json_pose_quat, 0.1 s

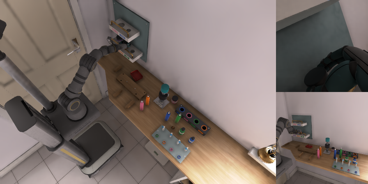R 696 200 249, 81 48 -33, 51 -86 -1, 38, tips 13 12 104, 17 62 106, 4 63 105. Base. Camera 24 -636 1223, 36 37 -86, 72 -69 1
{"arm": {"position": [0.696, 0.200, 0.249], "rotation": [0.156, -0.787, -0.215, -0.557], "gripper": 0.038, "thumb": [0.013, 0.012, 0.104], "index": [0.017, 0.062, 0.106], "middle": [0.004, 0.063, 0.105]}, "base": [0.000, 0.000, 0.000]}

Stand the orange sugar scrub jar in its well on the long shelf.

{"arm": {"position": [0.696, 0.200, 0.248], "gripper": 0.023, "thumb": [0.014, 0.025, 0.102], "index": [0.017, 0.053, 0.104], "middle": [0.004, 0.058, 0.104]}}
